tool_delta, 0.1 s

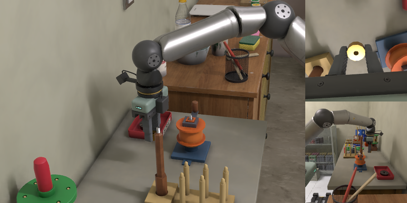R -35 648 1029, 0 100 0, 50 0 87, 30. Camera 1518, -3 47 88, 100 5 0

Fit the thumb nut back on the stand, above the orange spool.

R491518478500500482470
